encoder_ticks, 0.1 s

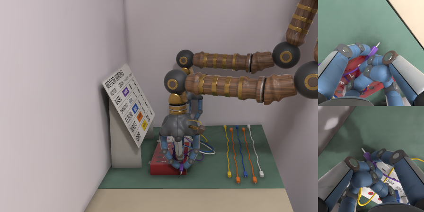R joints 10 16 0 79 0 -94 -100, 649 -343 48, 0 0 -100, 0 100 0, 0, tips 0 17 150, 14 0 178, 0 -24 112, -13 0 178. L joints 4 16 -18 79 5 -94 -76, 648 139 48, 0 0 -100, 0 100 0, 0, tips 0 -17 152, 15 0 179, 0 24 112, -12 0 178. Torso joints 604. Base. Camera 522 1474 600, 14 -96 -25, -99 -12 -6
2163,2225,2049,2947,2047,974,910,0,0,17,150,14,0,178,0,-24,112,-13,0,178,2090,2230,1840,2949,2103,974,1186,0,0,-17,152,15,0,179,0,24,112,-12,0,178,604,0,0,2048

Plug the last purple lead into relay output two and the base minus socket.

2163,2225,2049,2936,2047,985,909,0,0,21,146,7,0,175,0,-26,114,-6,0,174,2091,2231,1840,2935,2103,987,1184,0,0,-21,149,9,0,176,0,26,113,-5,0,174,604,0,0,2048
